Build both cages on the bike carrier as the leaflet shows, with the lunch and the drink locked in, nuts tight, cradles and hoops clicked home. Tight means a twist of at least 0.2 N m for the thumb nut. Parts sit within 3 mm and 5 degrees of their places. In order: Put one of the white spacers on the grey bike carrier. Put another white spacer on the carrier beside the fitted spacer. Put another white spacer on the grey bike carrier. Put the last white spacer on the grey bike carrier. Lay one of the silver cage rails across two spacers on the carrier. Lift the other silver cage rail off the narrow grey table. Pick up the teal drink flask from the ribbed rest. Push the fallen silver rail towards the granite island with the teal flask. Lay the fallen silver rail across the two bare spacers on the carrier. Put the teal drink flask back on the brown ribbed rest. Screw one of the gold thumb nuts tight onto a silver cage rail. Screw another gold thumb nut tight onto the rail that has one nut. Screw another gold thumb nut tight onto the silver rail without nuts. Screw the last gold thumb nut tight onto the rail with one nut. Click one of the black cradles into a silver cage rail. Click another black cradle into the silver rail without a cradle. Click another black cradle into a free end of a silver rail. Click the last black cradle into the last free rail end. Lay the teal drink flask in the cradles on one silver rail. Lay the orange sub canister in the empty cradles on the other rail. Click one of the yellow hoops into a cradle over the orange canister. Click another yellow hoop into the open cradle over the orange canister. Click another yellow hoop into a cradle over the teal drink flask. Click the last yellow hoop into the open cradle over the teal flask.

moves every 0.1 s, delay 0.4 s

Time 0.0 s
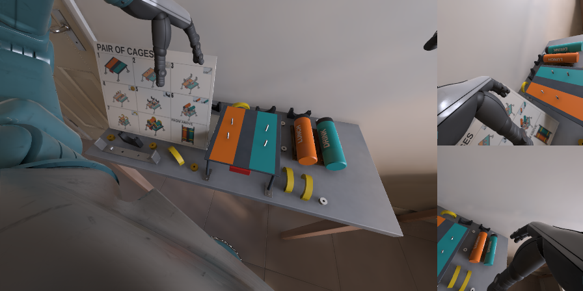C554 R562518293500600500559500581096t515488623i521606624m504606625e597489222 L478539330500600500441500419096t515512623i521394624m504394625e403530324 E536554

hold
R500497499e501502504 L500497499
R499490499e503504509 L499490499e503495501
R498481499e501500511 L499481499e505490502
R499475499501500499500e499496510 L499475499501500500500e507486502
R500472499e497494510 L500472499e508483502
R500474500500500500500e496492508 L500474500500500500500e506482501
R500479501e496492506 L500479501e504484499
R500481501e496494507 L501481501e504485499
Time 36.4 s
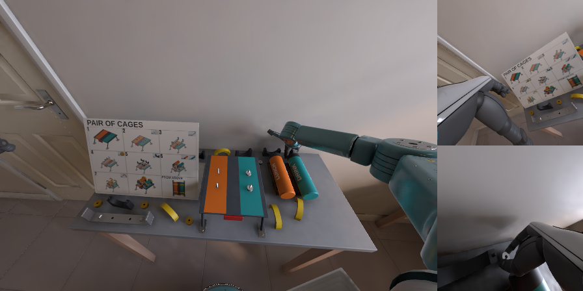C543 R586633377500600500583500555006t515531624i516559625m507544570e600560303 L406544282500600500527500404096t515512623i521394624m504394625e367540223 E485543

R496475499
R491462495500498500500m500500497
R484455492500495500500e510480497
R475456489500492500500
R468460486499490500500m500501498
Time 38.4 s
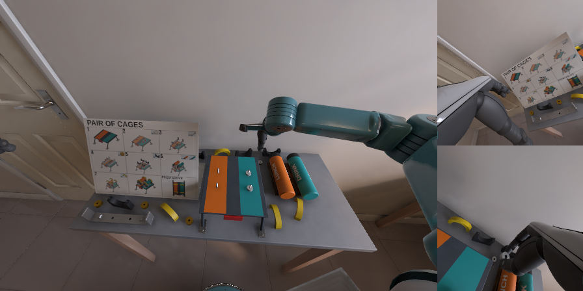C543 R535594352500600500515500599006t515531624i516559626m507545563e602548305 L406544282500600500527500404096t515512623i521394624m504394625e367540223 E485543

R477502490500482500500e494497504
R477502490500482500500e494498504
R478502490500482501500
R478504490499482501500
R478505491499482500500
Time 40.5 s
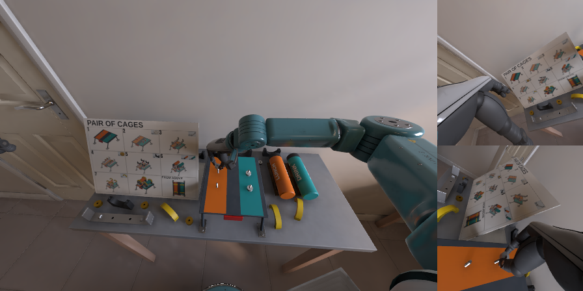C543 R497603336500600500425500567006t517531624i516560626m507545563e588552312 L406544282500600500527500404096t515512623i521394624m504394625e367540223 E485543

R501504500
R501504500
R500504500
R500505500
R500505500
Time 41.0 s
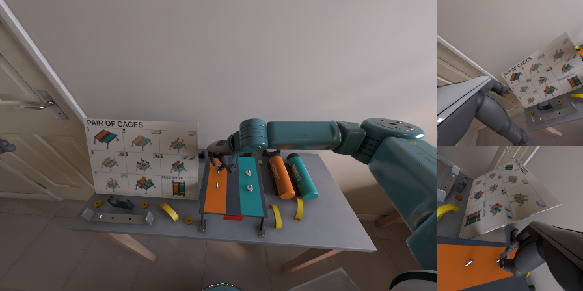C543 R498605336499600503425497567006t516531624i516560626m507545563e589554311 L406544282500600500527500404096t515512623i521394624m504394625e367540223 E485543

R500505500
R500505500
R500506500
R500506500
R500506500
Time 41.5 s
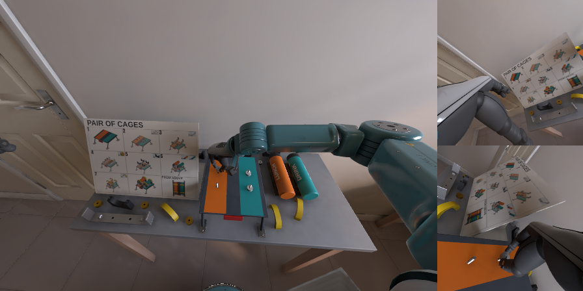C543 R498608336499600503425498567006t516531624i516560626m507545563e589555311 L406544282500600500527500404096t515512623i521394624m504394625e367540223 E485543

R500506500
R500506500
R500504500
hold
hold
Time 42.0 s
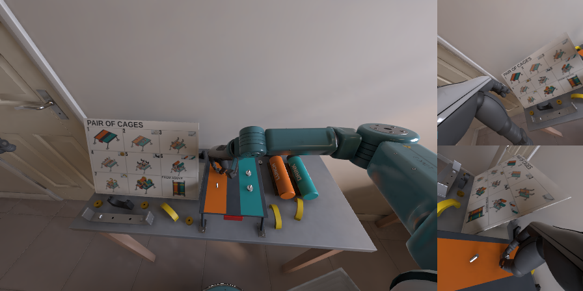C543 R498611336499600503425498567006t516531624i516560626m507545563e589557311 L406544282500600500527500404096t515512623i521394624m504394625e367540223 E485543

Rt501505499i501494498
Rt501500500i500499500
Rt500499500i500501500
Rt500499500i500502500
Rt500498500i500503500
Rt500498500i500503500
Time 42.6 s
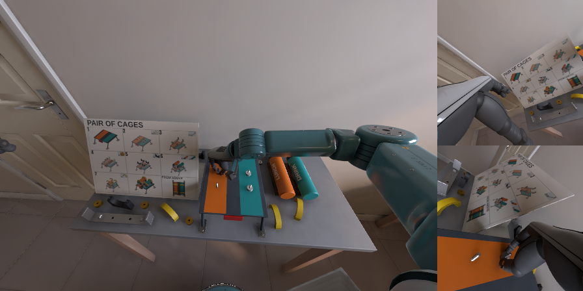C543 R498612336499600503425497567007t516530624i516560626m507545563e589557310 L406544282500600500527500404096t515512623i521394624m504394625e367540223 E485543

Rt499491500i499511500m500499504
Rt499489500i499512499
Rt499489500i499511499m500500506
Rt499491500i499503500m500500506
Ri500499500m500500506
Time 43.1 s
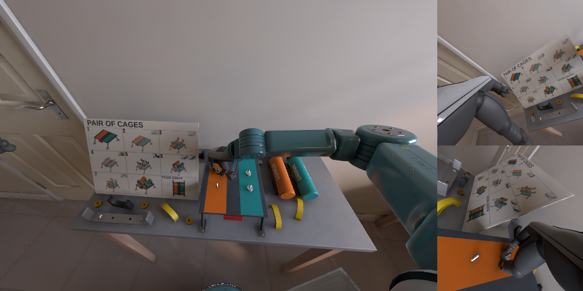C543 R498612336499600503425498567013t516527624i516564626m507545563e589557310 L406544282500600500527500404096t515512623i521394624m504394625e367540223 E485543

Rm499500505
Ri500498500
Rt500500501
R500500500t500501501m500500501
Rt501502501i500499500
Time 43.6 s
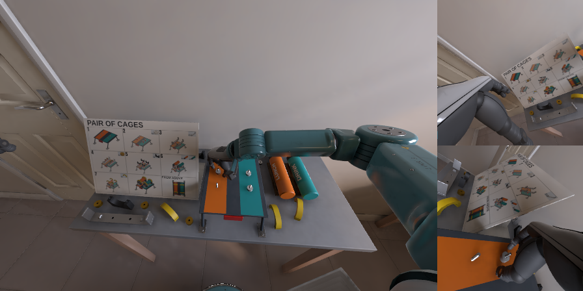C543 R498612336499600503425498567028t515515624i515573625m507544572e589557310 L406544282500600500527500404096t515512623i521394624m504394625e367540223 E485543

Rt501503500
Rt501503500
Rt501504500
R503496503
R508488507500502500500t501504500
R517483513500505500500t500503500
R529484520500508500500t500503500
R539488524500509500500
R543492525499510500500e526488486
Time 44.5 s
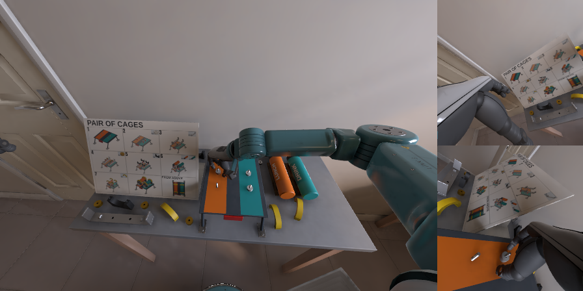C543 R499610337499600502426498567024t515519625i515572625m506544574e590556310 L406544282501600500527500404096t515512623i521394624m504394625e367540223 E485543

R545496523499511500500e525491484
R545499521499512500500e523493483
R545503521500513500500
R545507521499513499500
R543514521499512499500
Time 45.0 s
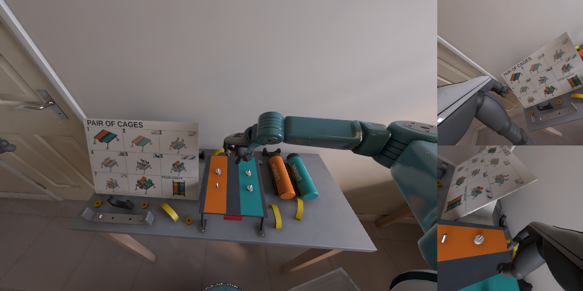C543 R517604348500600502437498578021t516522625i515572625m506544574e603550304 L406544282500600500527500404096t515512623i521394624m504394625e367540223 E485543

R539521522500512500500
R531530520500511500500
R522538516500509500500
R512538510500506500500
R506531505500504500500
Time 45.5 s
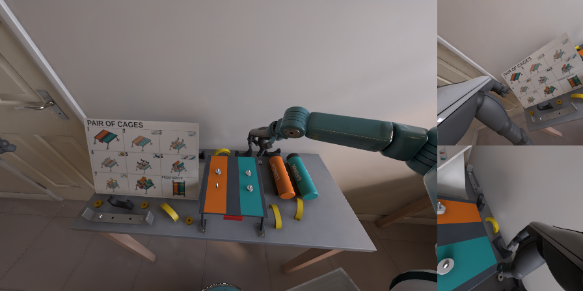C543 R540608360500600500457500590021t516522625i515572625m506544574e611550296 L406544282501600500527500404096t515512623i521394624m504394625e367540223 E485543

R501519502e496505503
R500508500
hold
hold
R500509500
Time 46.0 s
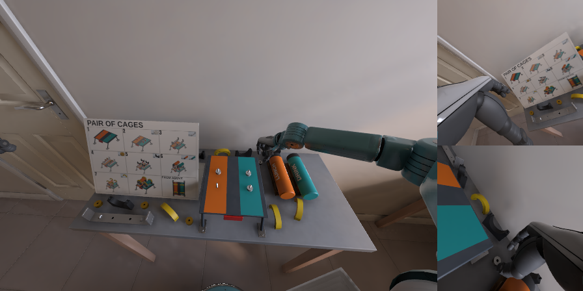C543 R549625366500600500468500595021t516522625i515572625m506544574e609556297 L406544282500600500527500404096t515512623i521394624m504394625e367540223 E485543

R500517500t500503500i500497500
R499518500t499503499
R499512500t500508498i501493499m500500499
R500506500t500501500i500499500m500500501
R500502500t500504499i500496499m500500499
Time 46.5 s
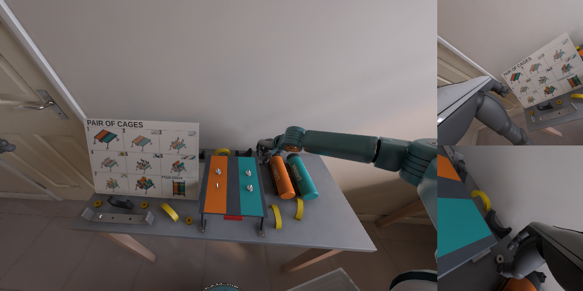C543 R549629366500600500468500595021t516522625i515572625m506544574e608557297 L406544282500600500527500404096t515512623i521394624m504394625e367540223 E485543

Rt500507499i500493499m500500497
Rt501511498i501490498
Rm500500497
Rt501508498i501493498m500500497
Rt500507498i501492498m500500497
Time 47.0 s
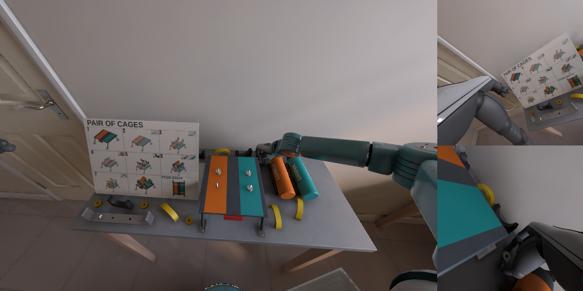C543 R548633366500600500468500595013t515528624i516567625m506544573e607559298 L406544282500600500527500404096t515512623i521394624m504394625e367540223 E485543

Rm500500497
Rt500507498m500500497
Rt501508498i501492498m500500497
Rm500500497
hold
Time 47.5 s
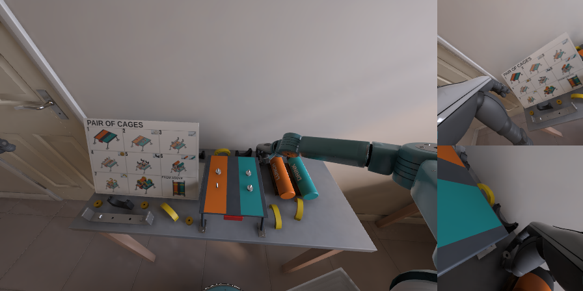C543 R548633366500600500468500595005t516533623i516562624m506544568e607559297 L406544282500600500527500404096t515512623i521394624m504394625e367540223 E485543

R500498500
R500488501500498500500i501491498m500501499
R499474502500496500500
R497460502500492500500
R492452502500488500500t500509498i501490497m500501499
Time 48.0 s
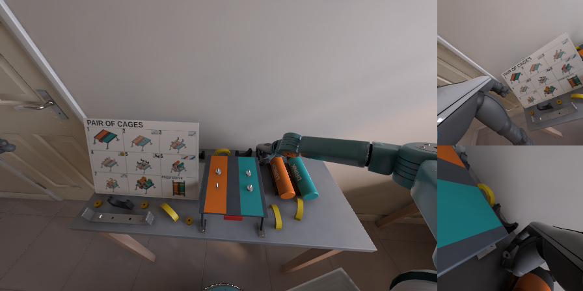C543 R548633366500600500468500595005t516533623i516562625m506544564e608559297 L406544282500600500527500404096t515512623i521394624m504394625e367540223 E485543

R483453496500485500500
R475459488500483500500e499483504
R467469480500482500500
R462478472500483500500
R460486467499485500500
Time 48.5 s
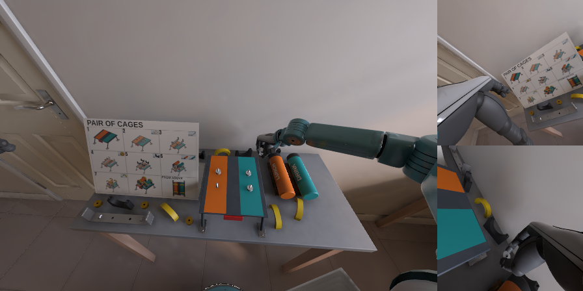C543 R546615367500600500455499589005t516533623i516562625m506545563e610551297 L406544282500600500527500404096t515512623i521394624m504394625e367540223 E485543

R461491465499486500500
R461494463500487500500
R462497462500488500500
R463499461499489500500e485501512
R463501460499490501500e483501513
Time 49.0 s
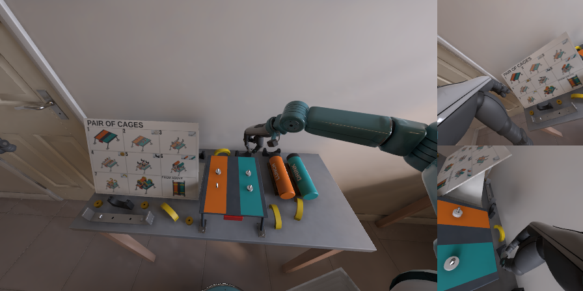C543 R527602353500600500430500572006t515533624i515562625m506545562e607548301 L406544282500600500527500404096t515512623i521394624m504394625e367540223 E485543

R464503460500490501500
R466505461500490500500
R474506469499491500500
R482507479499493500500
R491505489
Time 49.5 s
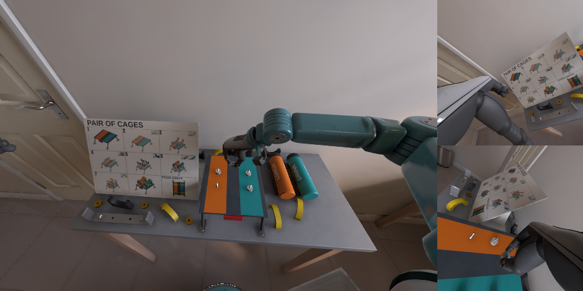C543 R507601332500600500417500556006t515533624i515562625m506545562e598549307 L406544282500600500527500404096t515512623i521394624m504394625e367540223 E485543

hold
R500500500500499501500
hold
R500500501500500500500
hold
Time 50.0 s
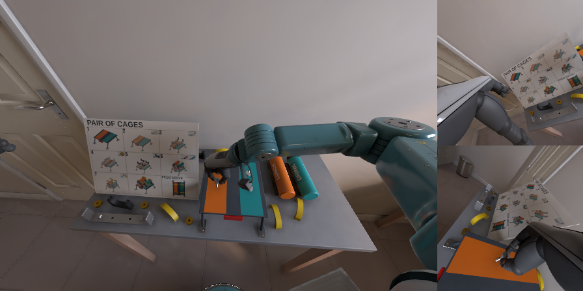C543 R497603319500600500411500545006t515533624i515562625m506545562e592552310 L406544282500600500527500404096t515512623i521394624m504394625e367540223 E485543

hold
hold
R500502500500500501500
R500504500
R500504500
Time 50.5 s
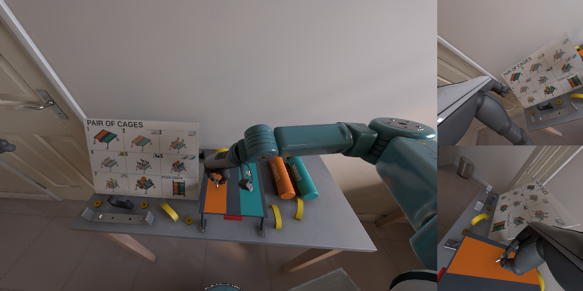C543 R497604320500600500411500545006t515533624i515562625m506545562e592552310 L406544282500600500527500404096t515512623i521394624m504394625e367540223 E485543

R500504500
R500504500
R500504500
R500504500
R500505500
R500505500
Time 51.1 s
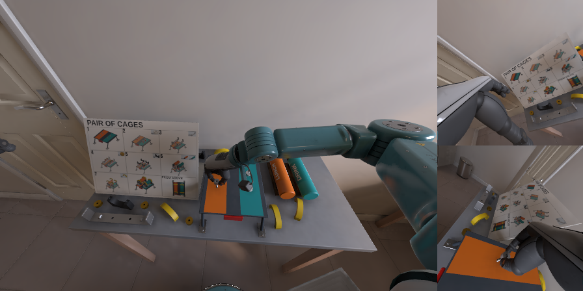C543 R497605320499600500411499545006t515533624i515562625m506545562e592553310 L406544282500600500527500404096t515512623i521394624m504394625e367540223 E485543

R500505500
R500506500
R500506500
R500505500
R500505500
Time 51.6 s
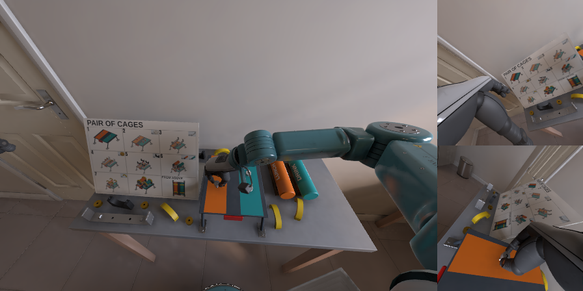C543 R497608320499600500411499545006t515533624i515562625m506545562e592555309 L406544282500600500527500404096t515512623i521394624m504394625e367540223 E485543

R500505500
R500505500
hold
R500501500
hold
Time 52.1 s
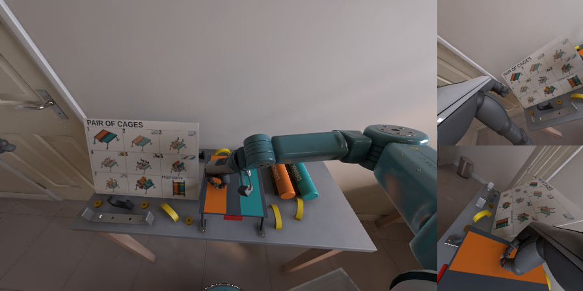C543 R497611320499600500411499545006t515533624i515562625m506545562e592556309 L406544282500600500527500404096t515512623i521394624m504394625e367540223 E485543

hold
Rt500505499i501495499
Rt500499500i500499500
Ri500501500
Rt500498500i500502500
Rt500498500i500502500
Rt500497500i500503500
Rt500491500i500508500m500499504
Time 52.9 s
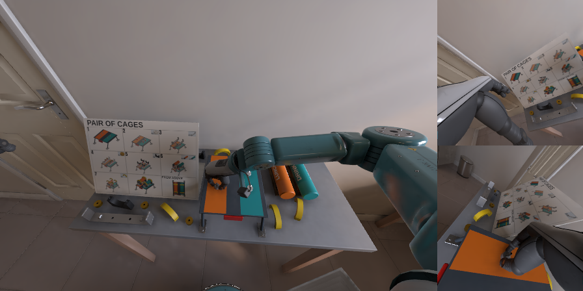C543 R497612320499600500411499545007t515532624i515562625m506545562e592557309 L406544282500600500527500404096t515512623i521394624m504394625e367540223 E485543

Rt500490500i500509500m500500505
Rt500490500i500506500m500500506
Rt500493500m500500506
Rm500500505
Rt500501500i500499500m500499506
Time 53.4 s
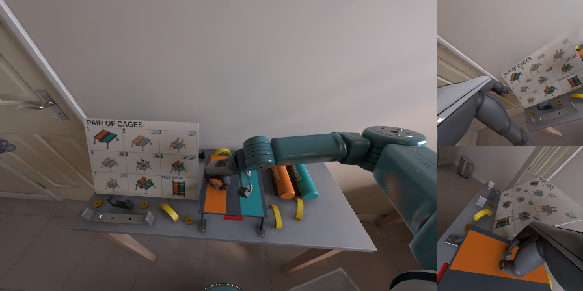C543 R497612320499600500411499545018t515525624i515570625m506545565e592557309 L406544282500600500527500404096t515512623i521394624m504394625e367540223 E485543

Rt500506500i500497500m500499503
Rt501511499i501493499m500499499
Rt501513498i501489498m500500497
R502494502t500499500i499502500m500500501 L501497501500503500500t500495501i500505501m500506500
R505483506i499505501 L502493501500510500500t500489501i500511501m500511500e500493495
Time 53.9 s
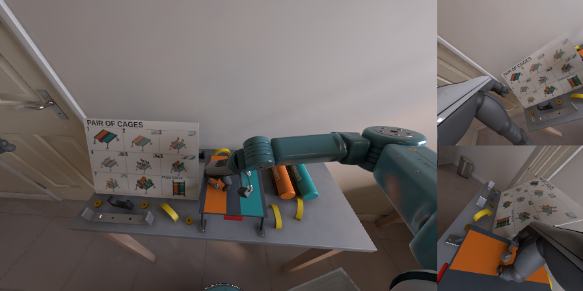C543 R497612320499600500411499545023t515520624i515572625m506544574e592557309 L406544282500600500527500404096t515512623i521394624m504394625e367540223 E485543

R508479509m500500502 L502492501500512500500i500512501m500512500e500491493
R505488506t500497501m500500501 Lt500488500i500512500m500512500
Lt500488500i500511500m500512500
L500500501t500487500i500511500m500512500
R500500500 Lt500487500i500511500m500512500
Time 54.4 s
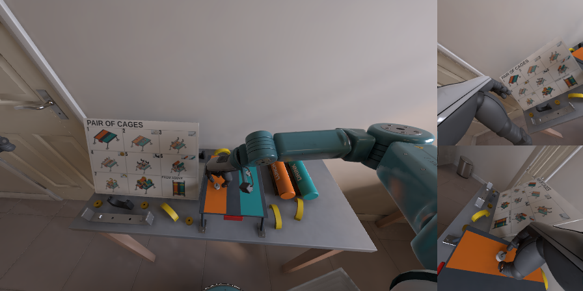C543 R499606322499600500411499545019t515523624i515570625m506544574e594554309 L407541282500600500517500401084t515503624i521405626m504403625e367538221 E485543

Lt500488500i500512500m500512500
Lt500490500i500512500m500512500
Lt500491500i500512500m500512500
Lt500491500i500506500m500507500
Lt500492500i500506500m500505500
